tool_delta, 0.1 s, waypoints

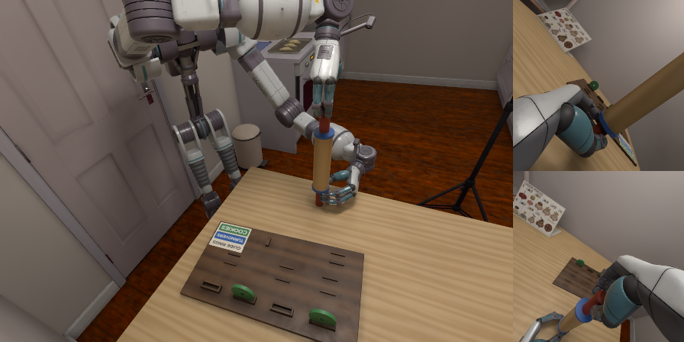R 153 372 694, 1 100 2, -42 2 -91, 21, tips 21 38 152, 34 79 154, 9 80 153. L 159 704 698, -97 11 -20, -20 0 98, 23, tips 22 -36 153, 30 -80 155, 6 -80 155. Base. Camera 773, -7 64 77, 99 11 0

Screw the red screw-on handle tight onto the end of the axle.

R501500500498499558486t502513497i499494499m499494498 L499499499500498499484t503464486i499524491m501512495 B500500500
